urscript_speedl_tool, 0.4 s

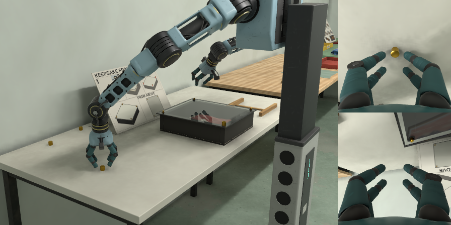R 155 465 2067, -37 77 52, -81 0 -58, 34, tips 18 -25 131, 19 25 131, -19 25 131, -19 -25 131. L -245 617 1394, -2 98 17, -98 1 -17, 34, tips 19 25 131, 19 -25 131, -19 -26 131, -19 26 131. Base. Camera 1446, 0 30 96, 100 0 0

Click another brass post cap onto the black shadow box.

speedl(in_tool([0.000, 0.000, 0.000, 0.00, 0.00, 0.00]), a=5) # right
rq_move(177) # right
set_thumb([0.000, 0.000, 0.000]) # right
set_index([0.000, 0.000, 0.000]) # right
set_middle([0.000, 0.000, 0.000]) # right
set_ring([0.000, 0.000, 0.000]) # right
speedl(in_tool([0.001, 0.001, 0.009, 0.00, 0.00, 0.00]), a=5) # left
rq_move(178) # left
set_thumb([0.000, 0.000, 0.000]) # left
set_index([0.000, 0.000, 0.000]) # left
set_middle([0.000, 0.000, 0.000]) # left
set_ring([0.000, 0.000, 0.000]) # left
set_base([0.000, 0.000, 0.000])
